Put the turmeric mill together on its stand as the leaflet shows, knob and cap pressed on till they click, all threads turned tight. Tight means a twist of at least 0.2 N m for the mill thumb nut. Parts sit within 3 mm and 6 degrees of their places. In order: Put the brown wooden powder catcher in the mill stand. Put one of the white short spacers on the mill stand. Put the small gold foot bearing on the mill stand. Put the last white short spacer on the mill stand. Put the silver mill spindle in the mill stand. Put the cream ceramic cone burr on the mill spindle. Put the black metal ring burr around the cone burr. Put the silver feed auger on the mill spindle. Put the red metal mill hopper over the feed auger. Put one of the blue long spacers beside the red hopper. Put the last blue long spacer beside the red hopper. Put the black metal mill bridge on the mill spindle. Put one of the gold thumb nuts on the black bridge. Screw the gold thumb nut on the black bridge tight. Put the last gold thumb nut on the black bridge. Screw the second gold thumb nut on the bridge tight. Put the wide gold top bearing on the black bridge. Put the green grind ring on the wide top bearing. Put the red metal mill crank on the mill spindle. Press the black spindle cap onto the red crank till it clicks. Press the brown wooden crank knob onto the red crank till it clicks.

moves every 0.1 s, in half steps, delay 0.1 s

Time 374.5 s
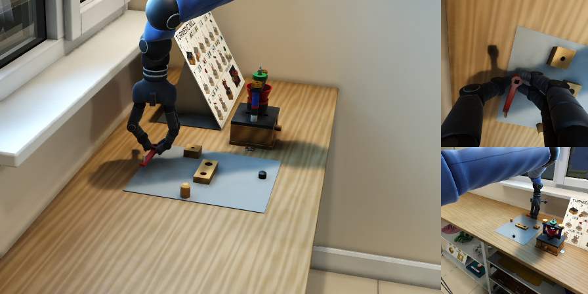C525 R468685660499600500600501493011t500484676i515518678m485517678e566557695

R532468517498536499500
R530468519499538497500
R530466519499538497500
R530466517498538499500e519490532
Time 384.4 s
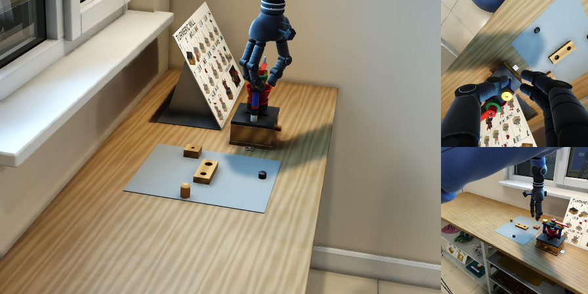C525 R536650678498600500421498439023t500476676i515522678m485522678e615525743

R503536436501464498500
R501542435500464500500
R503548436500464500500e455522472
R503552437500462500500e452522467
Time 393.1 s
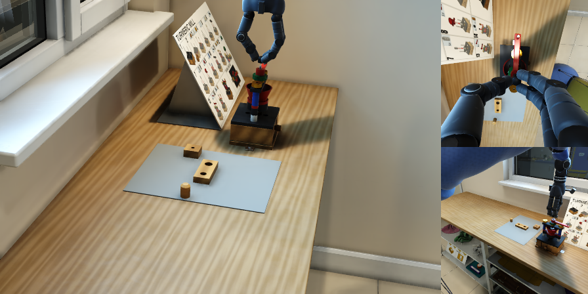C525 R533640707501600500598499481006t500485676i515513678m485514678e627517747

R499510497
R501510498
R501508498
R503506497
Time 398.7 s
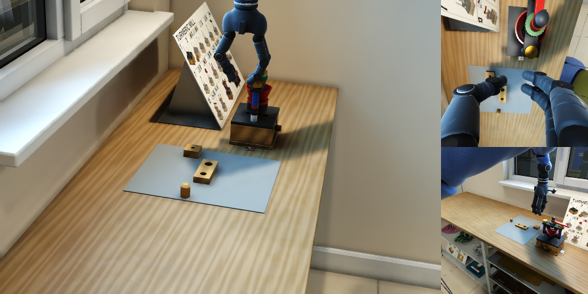C525 R519649678501600500598499481028t500474676i515524678m485525678e604521731

R457532405499500502500e429526442
R456532407
R456534407
R458534407
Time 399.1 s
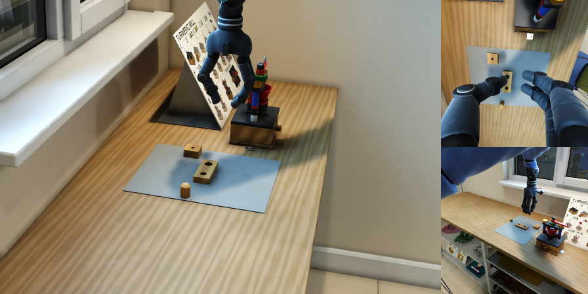C525 R509657658501600500598499481028t500474676i515524678m485525678e589526718

R459534405e438532430
R457532405
R457534405
R456534407
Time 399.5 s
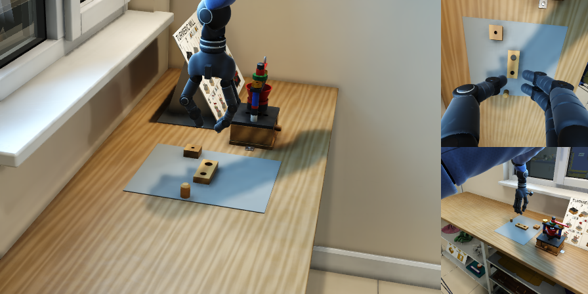C525 R499664637501600500598499480028t500474676i515524678m485525678e575533701

R458534407501500503500
R459534410e452536418
R465544422e459542429
R474552440e467546442
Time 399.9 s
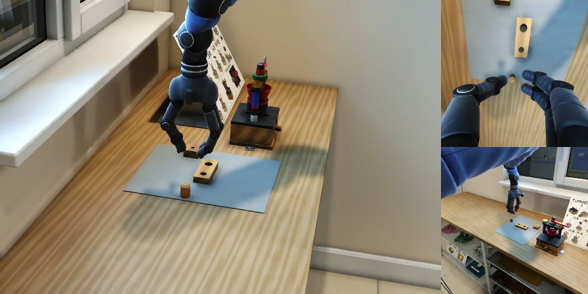C525 R490673619501600501598500480028t500474676i515524678m485525678e565541684

R486550466e481542470
R496534488
R503516499
hold
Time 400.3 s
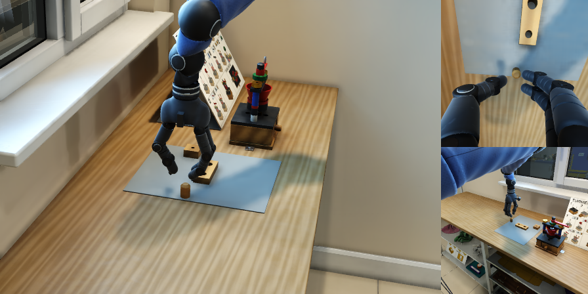C525 R488682614500600501598500480028t500474676i515524678m485525678e562547679

hold
hold
hold
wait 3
R501508498
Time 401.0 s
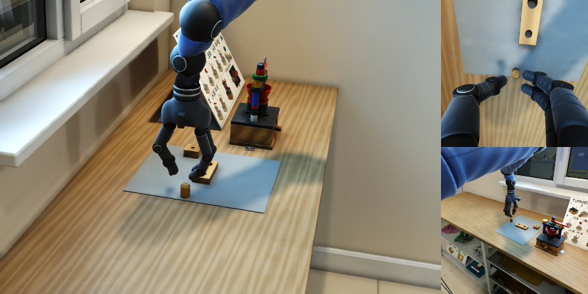C525 R489681614500600500598500480028t500474676i515524678m485525678e562547680

R502522501
R502534501
R503538499497498501500
R503534497
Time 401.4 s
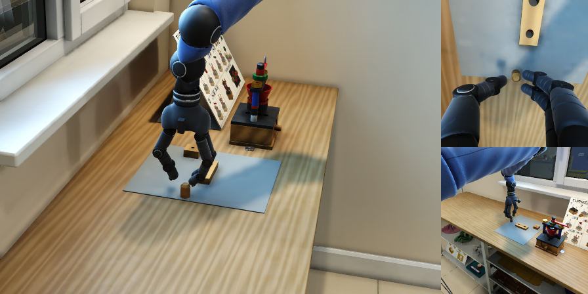C525 R489687615500600500598500481028t500474676i515524678m485525678e561552680

R503524499
R501514496
hold
hold
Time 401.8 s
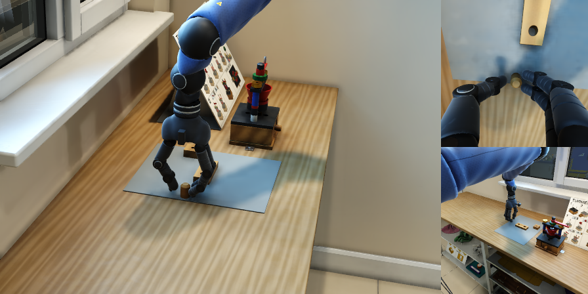C525 R489692615500600499598500481028t500474676i515524678m485525678e561555680

Rt500503500i500496500m500497500
Rt500504500i500495500m500496500
hold
Rt500504500i500495500m500496500
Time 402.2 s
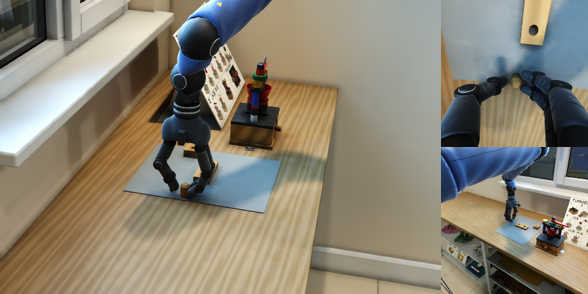C525 R489692615499600499598500481021t500477676i515520678m485521678e561554680

Rt500504500i500495500m500496500
Ri500495500
Rt500504500i500495500m500496500
Rt500499500i500499500m500496500
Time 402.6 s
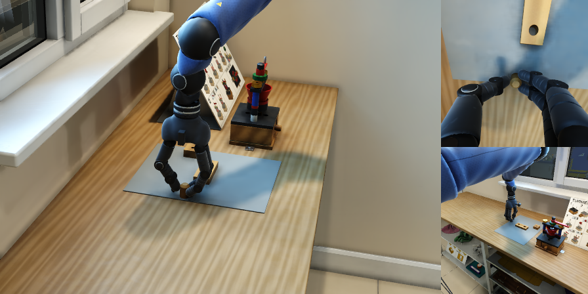C525 R489692615499600499598500481014t500481677i515516679m485518678e561554680

Rt500502499i500498499m500499500
Rt500507497i500494497m500496498
Rt500512495i500492496m500494497
Rt500509497i500494498m500495498
Ri500494498m500495498
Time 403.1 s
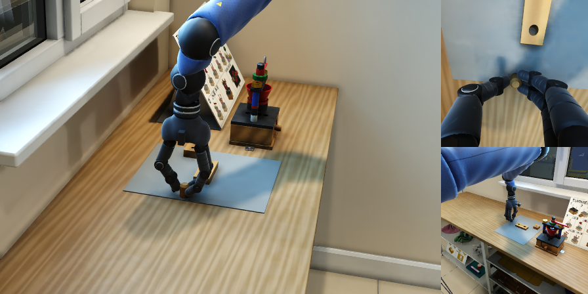C525 R489692615499600499598500481011t500482675i515514677m485517677e561554680

Ri500493498m500495498
Rt500508497m500494498
hold
Rt500509497i500492497
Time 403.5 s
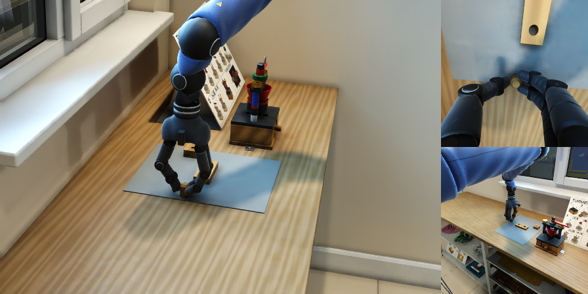C525 R489692615499600499598500481011t500482676i515514678m485516677e561554680

R503494499
R501484498t500510497m500493498
R502472501
R507452511t500510496i500491497
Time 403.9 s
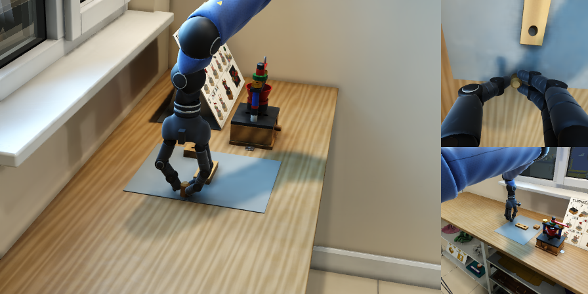C525 R489690615499600499598501481011t500482676i515514678m485517677e562552681

R514436526m500492497
R524428548501500498500t500511495i500490496e526448541
R530430565m500491497
R533430571
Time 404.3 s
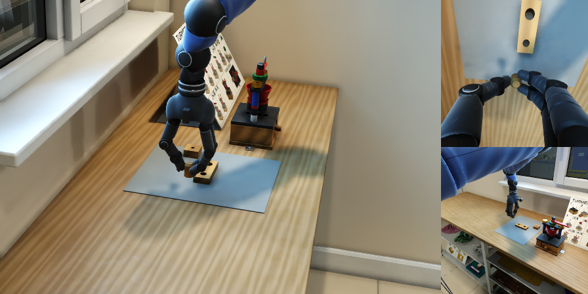C525 R492677623499600499598501481010t500483676i515514678m485517677e568541691

R533430571
R533430571
R531430570501500496500
R533432571e545454547
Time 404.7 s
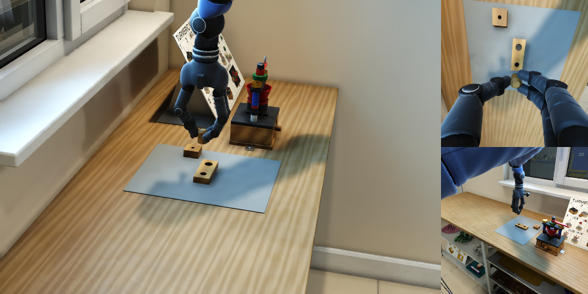C525 R499663639499600499598501481010t500483676i515514678m485516677e578531705

R533434569e548456546
R534434573e551460549
R535438578499502496500e553466550
R536442578e553470548
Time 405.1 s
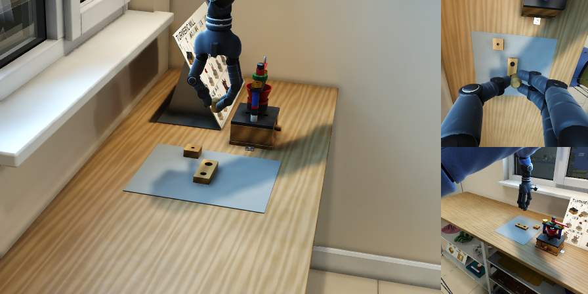C525 R506649655500600500598500481010t500483676i515514678m485516677e590521717

R536448580e557472549
R537452583
R539456583
R540464586501500496500
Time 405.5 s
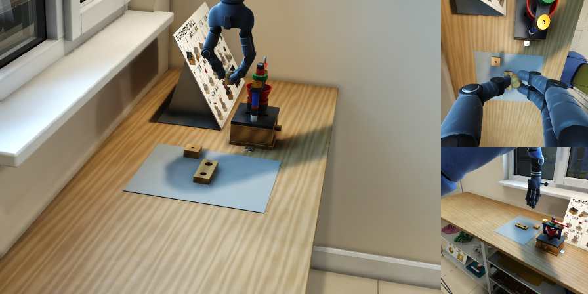C525 R514638673501600499598499481010t500483676i515514678m485516677e604515728

R541470588e555488542
R541478590e555492542
R541484590501500498500e555496542
R543490591e553502542
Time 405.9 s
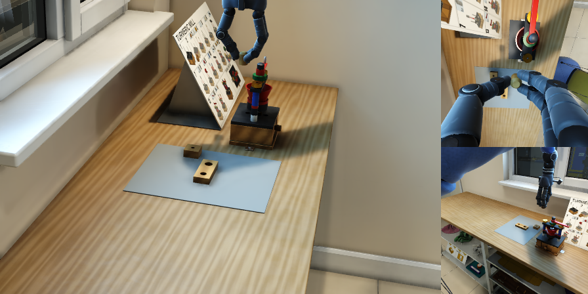C525 R523633693503600499598497481010t500483676i515514678m485516677e617513738

R543492591501500498500e554504540
R543494591e553506537
R543496591501500498500
R538504581
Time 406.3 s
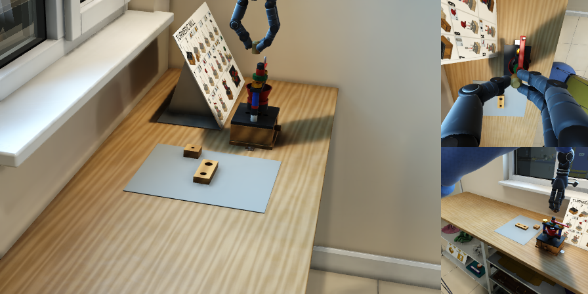C525 R532632713503600498598496481010t500483676i515514678m485516677e631513747

R530512567
R519520538503500499500
R508522513
R503514499
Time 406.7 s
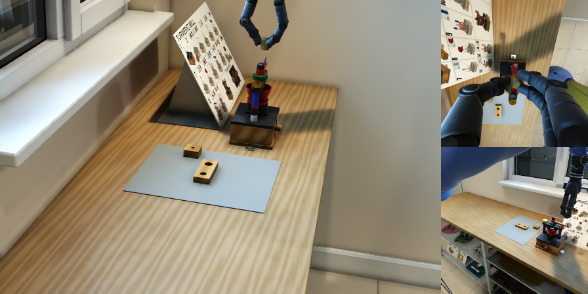C525 R537636726504600498598496481010t500483676i515514678m485516677e635517751

hold
hold
hold
hold
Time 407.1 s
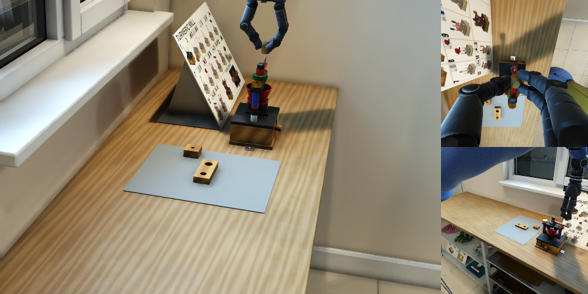C525 R537637726504600499598496481010t500483676i515514678m485516677e635517752

hold
hold
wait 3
R504502506
R506510515499500502500
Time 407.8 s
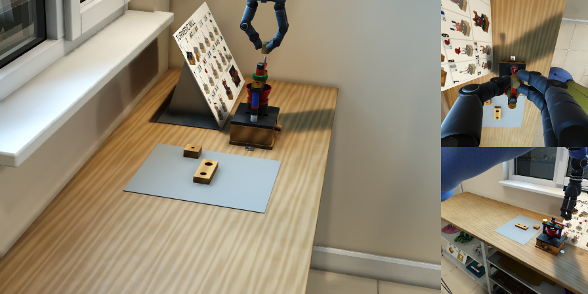C525 R537637727504600499598496481010t500483676i515514678m485516677e635517752

R504514512e506512508
R502514505e501508504
R501512498
R503510499
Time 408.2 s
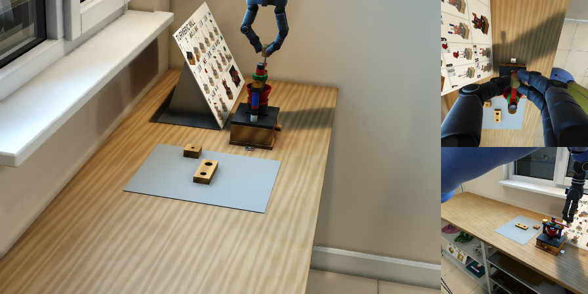C525 R538641729503600499598496481010t500483676i515514678m485516677e636518753

R503506499
hold
R501496496
hold
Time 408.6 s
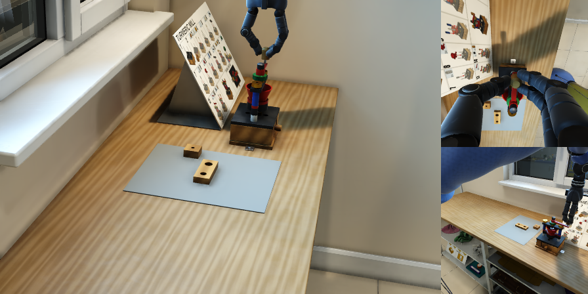C525 R538642729504600499598496481010t500483676i515514678m485516677e636519753

hold
hold
R501504498t500517493i500485494m500486494
R501510498t500520491i500483493m500484493
R501512496t500521491i500482493m500483493
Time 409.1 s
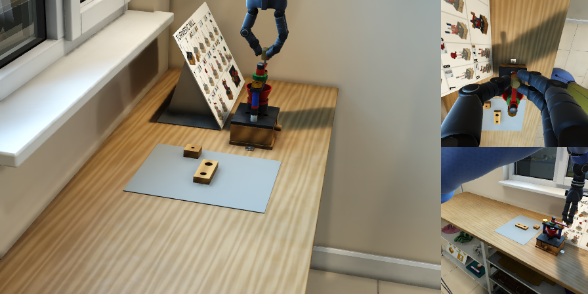C525 R538644729504600499598496481009t500483675i515514678m485515677e635520753

R501510496
R501508496t500520491
R501508496e499524510
R501508496e499534515
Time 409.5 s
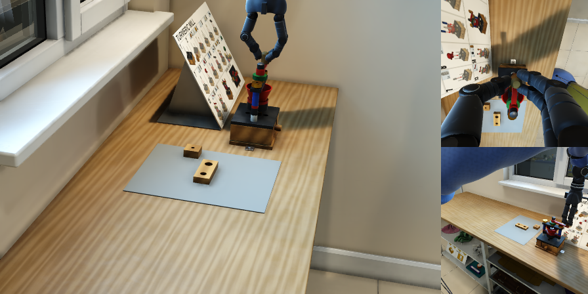C525 R538646729503600499598496481008t500484675i515514678m485515677e635522754

R501510496e497534514
R501514496t500518492i500483493m500485494
R501514496
hold
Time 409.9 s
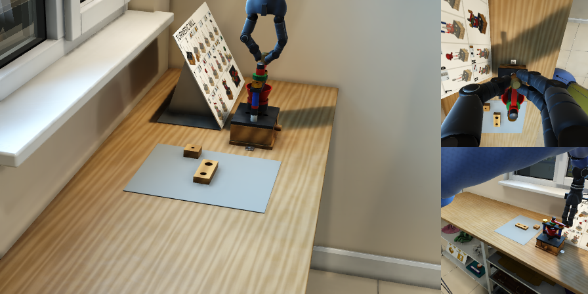C525 R538647729503600499598496481007t500484675i515513677m485514676e635526756

R500508494
hold
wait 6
R500510494
R500512494
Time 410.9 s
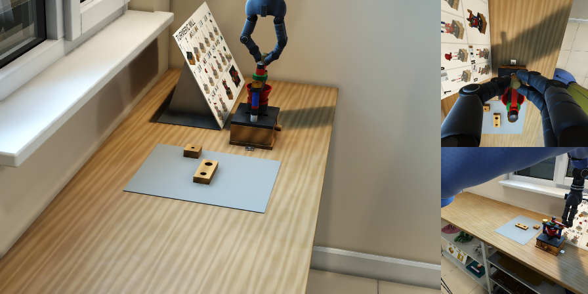C525 R538647729504600499598496481007t500484675i515513677m485514676e635526756

Rt500519491
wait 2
R502504494
R502498494
R502490494t500520491
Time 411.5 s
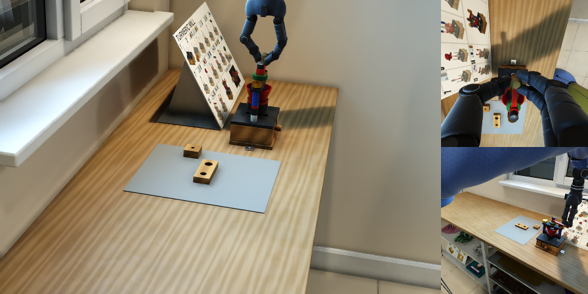C525 R538647729504600499598496481007t500484675i515513677m485514676e635526756

R502482494
R502478494
R501480496
R501486496
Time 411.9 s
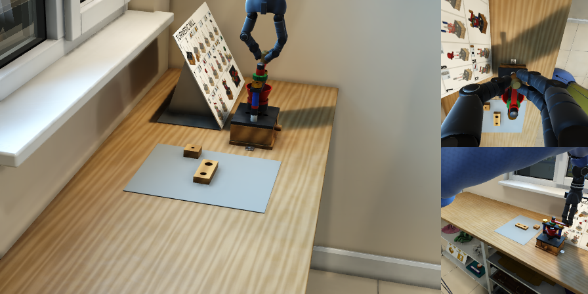C525 R537645729504600499598496481007t500484675i515513677m485515677e635525755

hold
Rt500518492i500485494
R501494498
hold
hold
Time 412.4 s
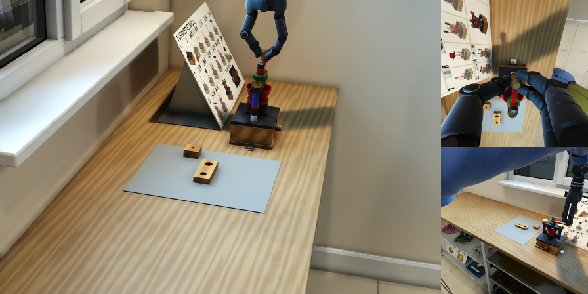C525 R538644729504600499598496481008t500484675i515513677m485515677e635524755

hold
hold
Rt500517492i500486495m500486494
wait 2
R501500496
R500504494
R500508494
R500506494
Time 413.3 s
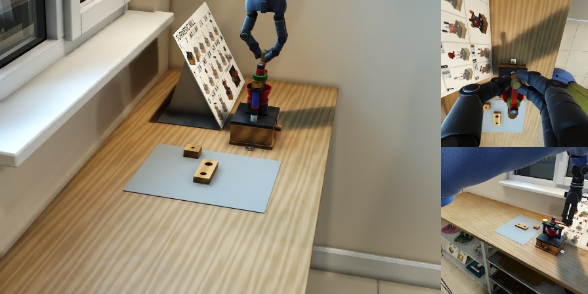C525 R537645728504600499598496481008t500484675i515513677m485515677e635525755

R502502494
hold
hold
R500498494
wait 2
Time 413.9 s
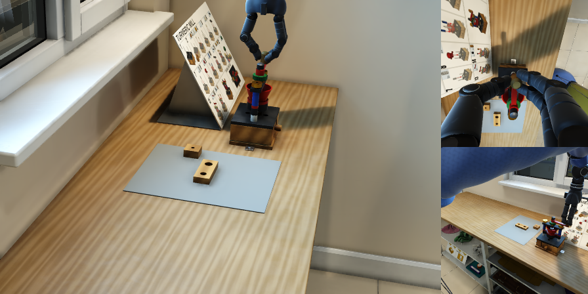C525 R537646728504600499598496481008t500484675i515513677m485515677e635525755

Rt500513495i500490496m500490496
Rt500504499i500496499m500496499
Rt500499500i500501500m500501500
Rt500498500i500502500m500502500
Rt500497500i500503500m500504500
Rt500497500i500503500m500505500
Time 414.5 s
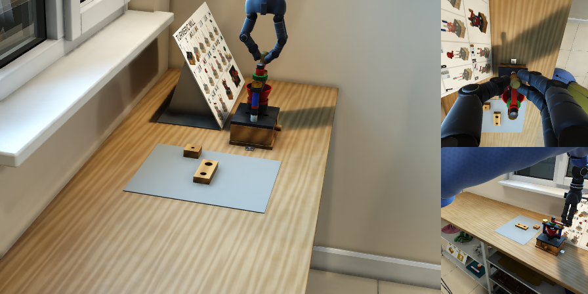C525 R537646728503600499598496481013t500481676i515516678m485516677e635525755

Rt500494500i500508500m500506501
Rt500494500i500508499
Rt500497500i500506499m500503500
Ri500502500m500502500
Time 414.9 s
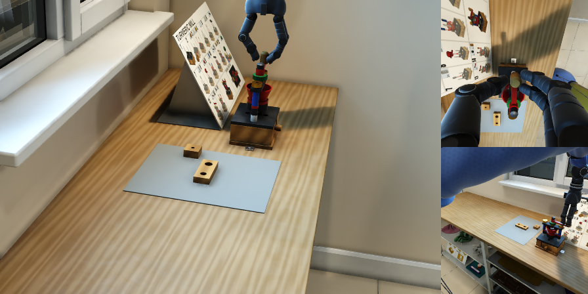C525 R537646728503600499598496481025t500475676i515523678m485522678e635526755

hold
hold
R503484499
R503468497t500495500i500504500m500506500
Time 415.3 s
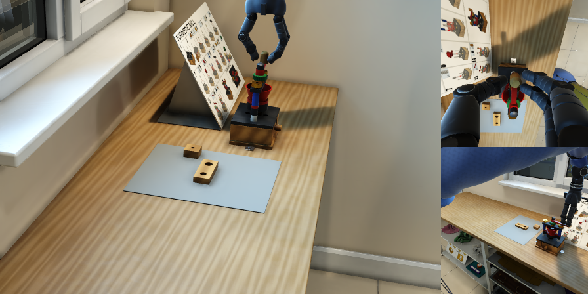C525 R537645728504600499598496481026t500475676i515524678m485523678e635525756

R508442494t500491500i500509500m500510500e515474494
R517424493e523466495
R533418490e537466502
R544426490e544472507
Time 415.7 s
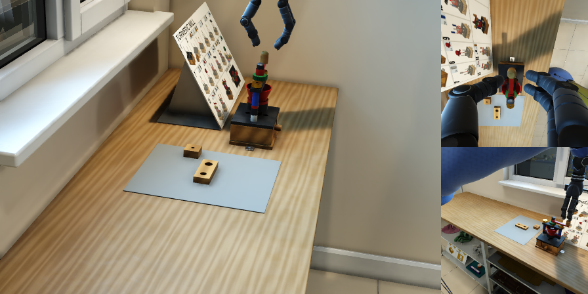C525 R541631727503600499598497481043t500466676i515532678m485532678e641518755

R541448491e536484506
R526468492e520490503
R512486496
hold
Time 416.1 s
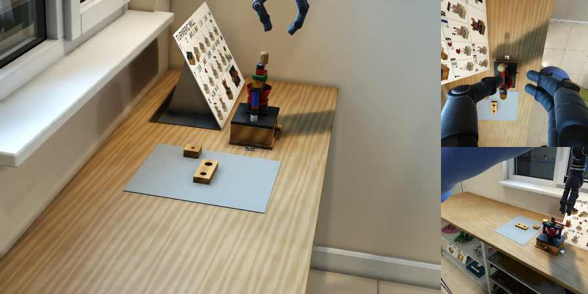C525 R547623726503600499598497481044t500466676i515533678m485533678e647515756

hold
hold
hold
hold
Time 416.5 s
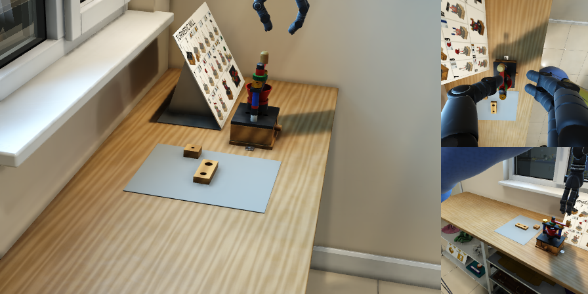C525 R547624726503600499598496481044t500466676i515533678m485533678e647515756

hold
hold
hold
hold
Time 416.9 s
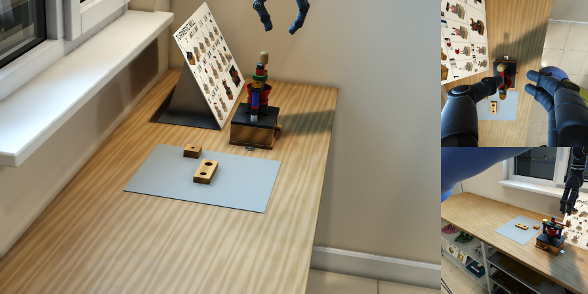C525 R547624726503600499598496481044t500466676i515533678m485533678e647515756

hold
hold
hold
hold
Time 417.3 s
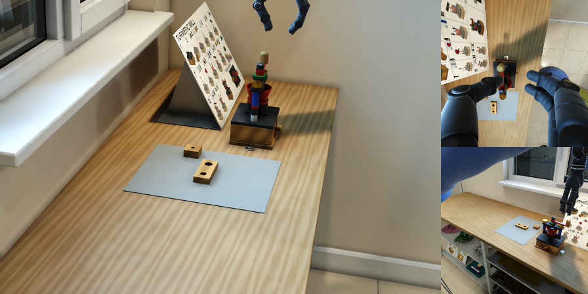C525 R547624726504600499598496481044t500466676i515533678m485533678e647515756

done
